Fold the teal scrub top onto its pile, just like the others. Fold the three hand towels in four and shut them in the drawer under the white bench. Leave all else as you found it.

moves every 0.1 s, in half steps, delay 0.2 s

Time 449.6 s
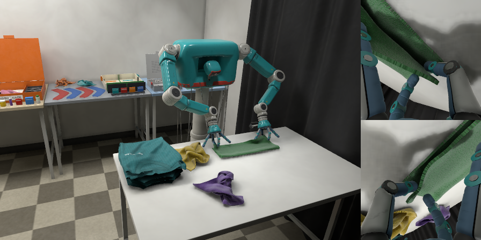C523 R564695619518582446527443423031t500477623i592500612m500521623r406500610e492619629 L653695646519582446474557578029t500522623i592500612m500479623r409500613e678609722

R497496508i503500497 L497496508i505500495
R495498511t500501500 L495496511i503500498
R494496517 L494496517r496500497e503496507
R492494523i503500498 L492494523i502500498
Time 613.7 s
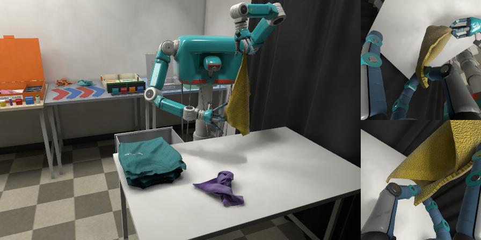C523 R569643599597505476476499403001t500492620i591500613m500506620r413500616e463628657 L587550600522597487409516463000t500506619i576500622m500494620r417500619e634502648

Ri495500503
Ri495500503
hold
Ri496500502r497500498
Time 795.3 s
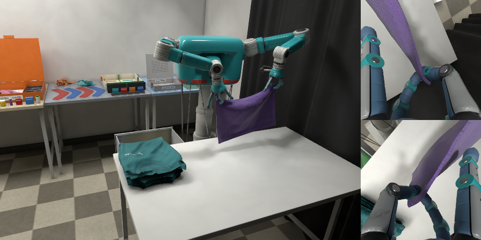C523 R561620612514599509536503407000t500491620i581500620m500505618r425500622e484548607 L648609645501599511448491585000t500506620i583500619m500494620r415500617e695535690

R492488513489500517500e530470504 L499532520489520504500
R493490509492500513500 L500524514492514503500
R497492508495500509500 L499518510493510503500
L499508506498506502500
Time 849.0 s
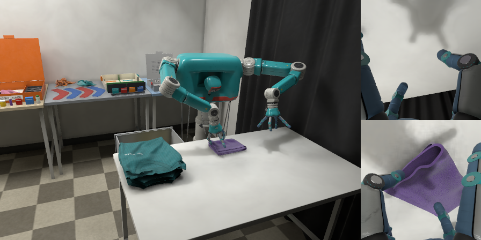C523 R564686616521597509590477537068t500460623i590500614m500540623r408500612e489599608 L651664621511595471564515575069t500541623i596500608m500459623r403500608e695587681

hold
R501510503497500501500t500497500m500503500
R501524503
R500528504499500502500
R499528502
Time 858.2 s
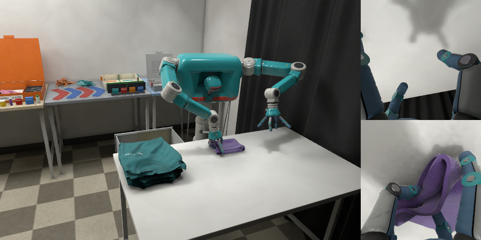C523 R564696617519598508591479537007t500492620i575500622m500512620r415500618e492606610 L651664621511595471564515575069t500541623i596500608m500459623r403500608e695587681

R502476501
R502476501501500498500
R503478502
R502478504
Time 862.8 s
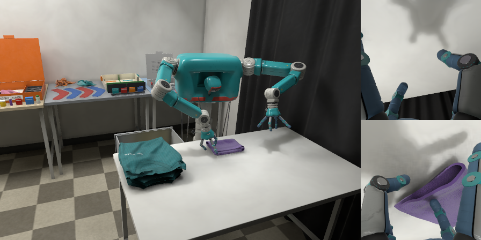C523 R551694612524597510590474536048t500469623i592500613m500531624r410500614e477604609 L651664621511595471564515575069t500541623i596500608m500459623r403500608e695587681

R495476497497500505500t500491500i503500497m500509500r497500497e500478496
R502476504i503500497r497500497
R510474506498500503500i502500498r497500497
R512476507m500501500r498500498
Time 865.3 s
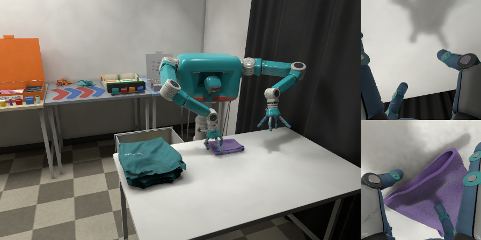C523 R559696615514599506592484537073t500457623i592500612m500543623r408500612e491605610 L651664621511595471564515575069t500541623i596500608m500459623r403500608e695587681

R500506500
R500504500
hold
Rt500502500m500498500
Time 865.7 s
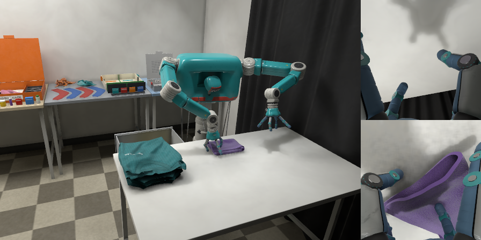C523 R559698615515599506592484537073t500457623i592500612m500543623r408500612e491606610 L651664622511595471564515575069t500541623i596500608m500459623r403500608e695587681

R501502503t500503500m500495499
R505502503501500498500t500509499i502500498m500486498r498500498
R507502504502500497500t500517497i499500500m500476495r501500500
R507502504502500497500t500524493i498500502m500468489r502500502
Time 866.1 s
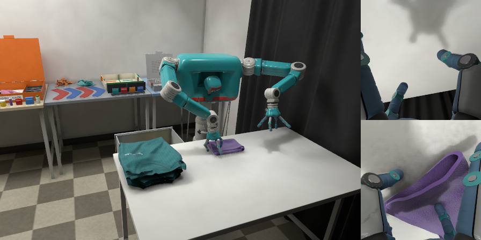C523 R560698615515599506592484537062t500462622i591500613m500537622r409500613e492606610 L651664621511595471564515575069t500541623i596500608m500459623r403500608e695587681

R504502505502500497500t500518495i496500503m500476492r504500503
R504500505t500507499i494500504m500491498r506500504
R505498503500500496500t500499502i497500502m500502503r503500502
R508498502500500496500t500494504i504500497m500509506r496500497
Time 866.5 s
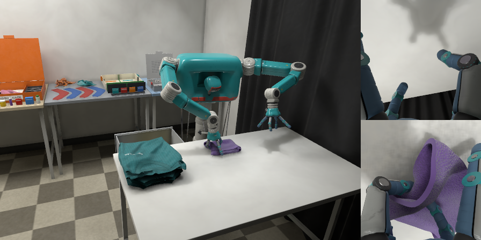C523 R561699616517598507591482537019t500481618i587500616m500514615r413500616e492607610 L651664621511595471564515575069t500541623i596500608m500459623r403500608e695587681

R507498504502500497500t500491504i507500494m500514506r490500492
R507498504502500497500t500495503i507500494m500512506r490500492
R507500504500500496500t500479503i507500494m500501502
R507502504501500494500t500482502i502500499m500484494r501500500
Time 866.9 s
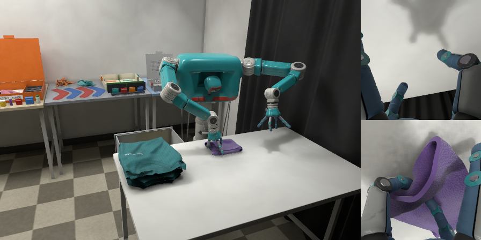C523 R563698616520598508591479536035t500474622i590500613m500523621r408500612e491608610 L651664621511595471564515575069t500541623i596500608m500459623r403500608e695587681

R505504503503500495500t500508495i497500503m500457480r505500504
R502506501503500495500
R503506502502500492500t500515494i495500504m500470483r505500504
R507502504503500490500t500512496i495500504m500482490r506500504
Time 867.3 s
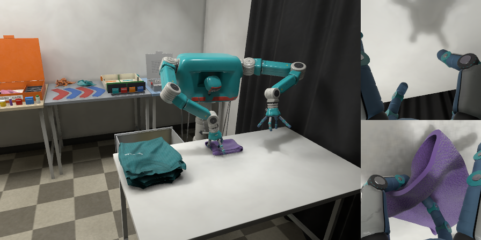C523 R564699617523597510590475536011t500472620i591500613m500497614r409500613e490609611 L651664621511595471564515575069t500541623i596500608m500459623r403500608e695587681

R507504504503500490500t500511497i495500503m500485491r506500504e492506502
R507504504504500489500r506500504
R507506504505500487500t500514495i498500502m500484488r506500503
R508508507508500486500t500516495i495500503m500482491r506500503
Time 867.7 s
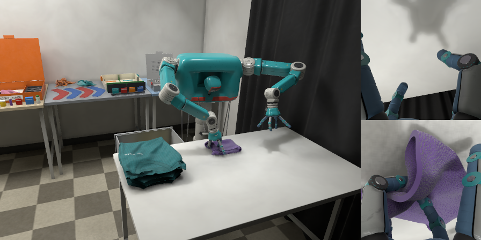C523 R565698617530595511588468536009t500471621i585500617m500493615r415500617e488609611 L651664622511595471564515575069t500541623i596500608m500459623r403500608e695587681

R508510507507500488500t500519493i495500503m500478486r505500503
R508512507503500490500t500520492i496500502m500476485r505500503
R509516508t500522491i498500501m500476482
R511518509i498500501
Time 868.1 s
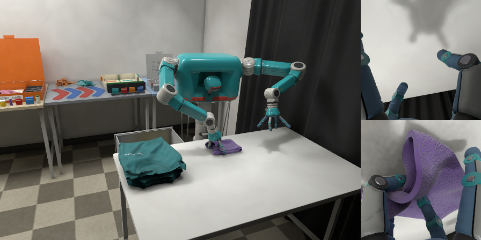C523 R567697618537592514585461534006t500468622i580500620m500488618r422500621e486611611 L650664622511595471564515575069t500541623i596500608m500459623r403500608e695587681

Ri497500501m500478480r501500500
Rm500478479
R506522506503498495500t500526489
Ri498500501r501500500
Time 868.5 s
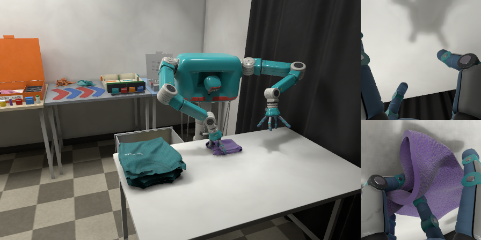C523 R567697618536592514586462534006t500466623i577500621m500486618r424500622e486611611 L650664622511595471564515575069t500541623i596500608m500459623r403500608e695587681

hold
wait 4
R503518506
R503514506502498497500
R501508505
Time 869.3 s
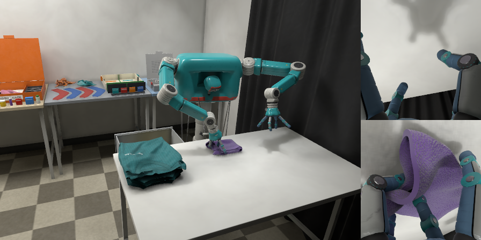C523 R567697618536592514586461535006t500466622i576500622m500486618r425500622e486611611 L650664622511595471564515575069t500541623i596500608m500459623r403500608e695587681

R500500504501500498500
R500490504502500501500
R498482503501500503500
R501476503498500503500
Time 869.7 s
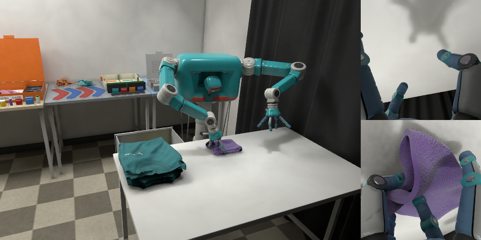C523 R567696618535593514586462535007t500465623i576500622m500486618r425500622e486610611 L651664621511595471564515575069t500541623i596500608m500459623r403500608e695587681

R499474502497500505500
R502472501
R502474501498500503500
R501474503497500505500
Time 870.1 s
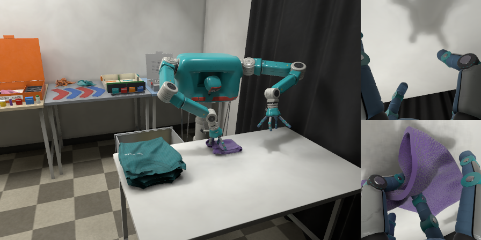C523 R567691618532594513587465535007t500465623i576500622m500486618r425500622e487606610 L651664621511595471564515575069t500541623i596500608m500459623r403500608e695587681

R502474504497500505500
R505474503499500506500
R505474503499500506500
R505476503
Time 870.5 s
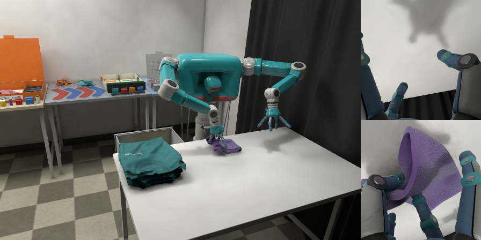C523 R568686618529595512588469535007t500465623i576500622m500486618r425500622e489602609 L651664621511595471564515575069t500541623i596500608m500459623r403500608e695587681

R504480505498500503500
R503486502498498503500e513484498
R503490502
R502494501499500502500
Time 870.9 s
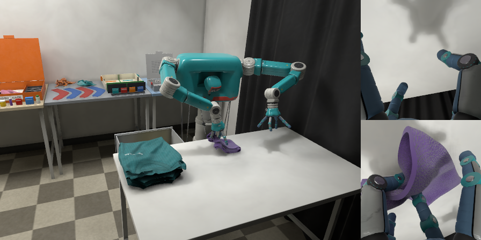C523 R569682619526596511589472536007t500465623i576500622m500486618r425500622e491599608 L651664621511595471564515575069t500541623i596500608m500459623r403500608e695587681

hold
R499496502
hold
hold
hold
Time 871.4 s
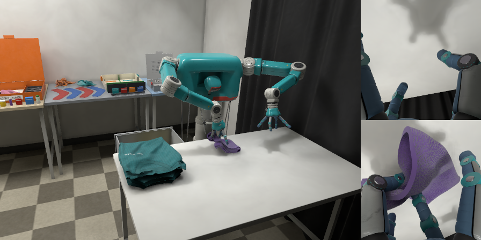C523 R569681619525596510589472536007t500465623i576500622m500486618r425500622e491598608 L651664621511595471564515575069t500541623i596500608m500459623r403500608e695587681

R500490500e496510502 L499490502
R502478501e488510505 L499478502e501492505
R499464502e484500507 L500462500e502486508
R498452503e484488507 L501452503e501478510
R499442502e487480506 L501442503e502470508
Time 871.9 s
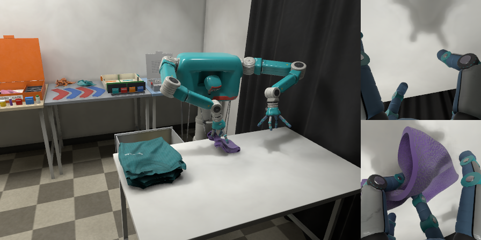C523 R569679619525596510589472536007t500465623i576500622m500486618r425500622e489599609 L650661621511595471564515575069t500541623i596500608m500459623r403500608e696585682

R501448503e490478506 L499448502e500470507
R501454503e494476506 L499454502e500472504
R501454503e494476506 L499454502e500470504
R500454500e494474506 L499456502e500470504
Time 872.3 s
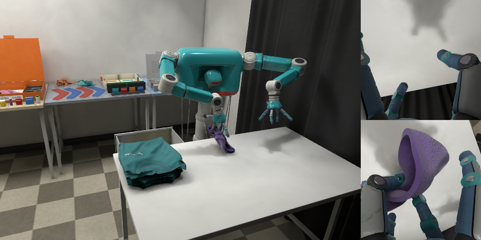C523 R569668619525596510589472536007t500465623i576500622m500486618r425500622e487594610 L651650621511595471564515575069t500541623i596500608m500459623r403500608e696578684

R499454502e494474506 L499456502e500470504
R501454503e496474507 L500454500e500468504
R501454503e496476507 L502454501e500470504
R500462500e495482509 L501462503e500476504
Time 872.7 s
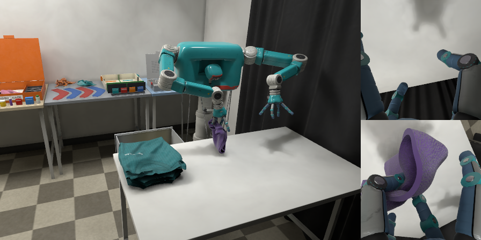C523 R569658619525596510589473536007t500465623i576500622m500486618r425500622e486588612 L650641621511595471564515575069t500541623i596500608m500459623r403500608e696571685

R499474502e496490511 L499474502e500486504
Re497502510 L499488502e498500503
Le499504502
hold
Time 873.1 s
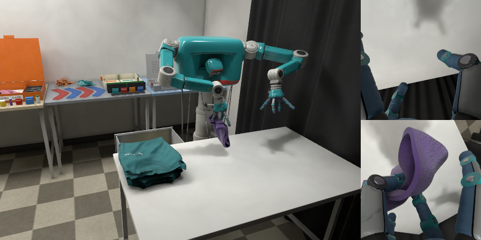C523 R569651619525596510589473536007t500465623i576500622m500486618r425500622e485586614 L651634621511595471564515575069t500541623i596500608m500459623r403500608e696568686

R502494501
hold
hold
R493494505 L499496502
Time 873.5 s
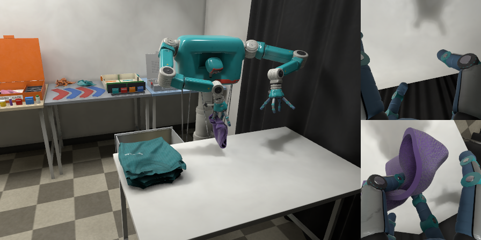C523 R569652619525596510589473536007t500465623i576500622m500486618r425500622e485587614 L651634621511595472564515575069t500541623i596500608m500459623r403500608e696568686

R484490511
R474488517501500498500
R468486523
R462484526501502498500
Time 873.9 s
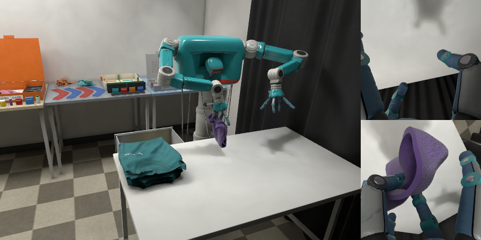C523 R567651620525596510589473536007t500465623i576500622m500486618r425500622e482586613 L651634621511595472564515575069t500541623i596500608m500459623r403500608e696568686

R455482529501502498500
R452482530
R451486529501500498500
R451490529502502497500
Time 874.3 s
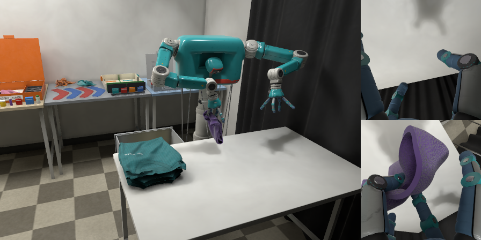C523 R557647626527596511589471535007t500465623i576500622m500486618r425500622e472585614 L651634621511595471564515575069t500541623i596500608m500459623r403500608e696568686

R449494528500502496500
R448496525500500496500
R448496525502500497500
R448498525502500497500
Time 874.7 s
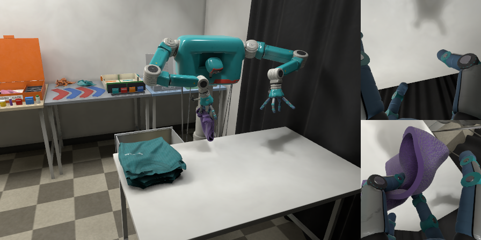C523 R548646631530595511588468534007t500465623i576500622m500486618r425500622e460585617 L651634621511595471564515575069t500541623i596500608m500459623r403500608e696568686

R446498524502500497500
R446498521502500497500
R446498521503500495500
R446498521m500478478
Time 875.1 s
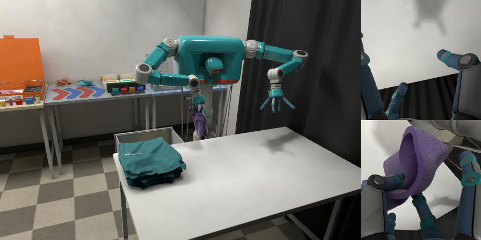C523 R536646636533594512587465534007t500465623i576500622m500486618r425500622e447584622 L651634621511595471564515575069t500541623i596500608m500459623r403500608e696568686

R447498520502500497500
R447496520501500494500
R447498520
R445498519502500497500
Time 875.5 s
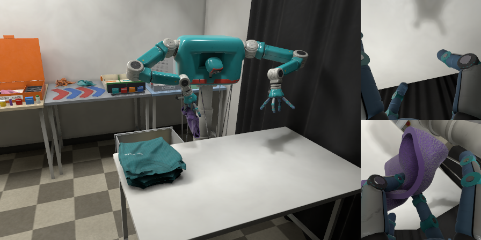C523 R525647640536592514586462533008t500465623i576500622m500486618r425500622e434580629 L651634621511595471564515575069t500541623i596500608m500459623r403500608e696568686

R447498520502500497500
R447500520502500497500
R446500517
R444502516502500497500
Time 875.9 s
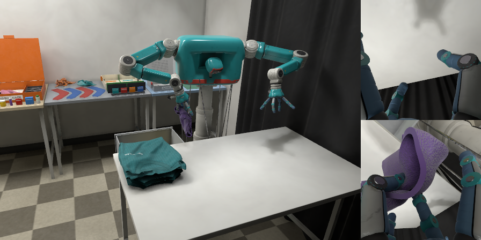C523 R513647645539591515585459533008t500466623i576500622m500487618r425500622e423574638 L651634621511595471564515575069t500541623i596500608m500459623r403500608e696568686

R444504516
R444504516499500497500
R446506517499500497500
R446508517501500498500
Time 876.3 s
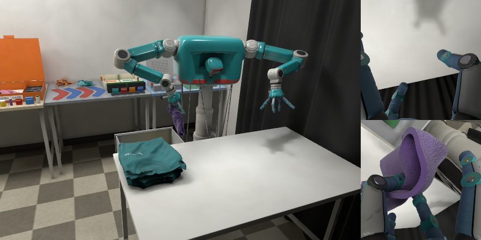C523 R501648648540590516584457532008t500466623i576500622m500487618r425500622e415566648 L651634621511595471564515575069t500541623i596500608m500459623r403500608e696568686

R446510517502500497500
R449514516
R452520518501500498500
R470530520499500502500
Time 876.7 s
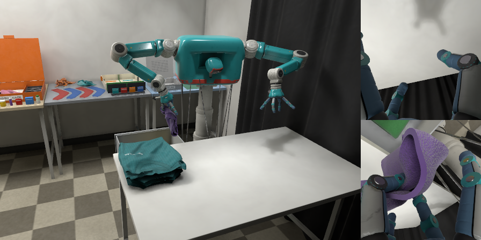C523 R488651652543589516583454532008t500466623i576500622m500487618r425500622e410559657 L651634621511595471564515575069t500541623i596500608m500459623r403500608e696568686

R486544520498500508500
R500550516497500510500
R503552511497500510500
R507548509498500508500
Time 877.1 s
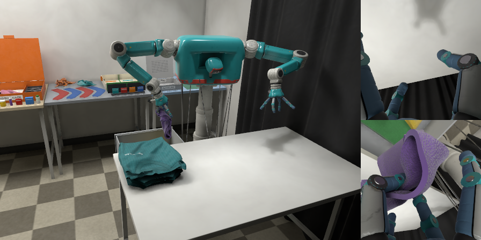C523 R484660656539591515585458533008t500466623i576500622m500487618r425500622e410564658 L651634621511595471564515575069t500541623i596500608m500459623r403500608e696568686

R508540507496500507500
R509528505497500505500
R505520503498500503500
R503510502
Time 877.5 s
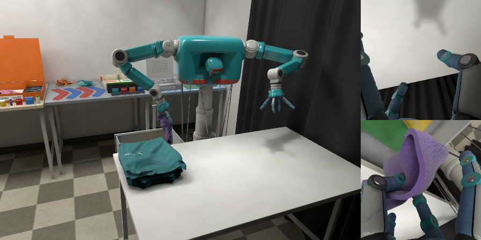C523 R485668657535593513586463534007t500466623i576500622m500486618r425500622e412573657 L651634621511595471564515575069t500541623i596500608m500459623r403500608e696568686

hold
hold
hold
E496500
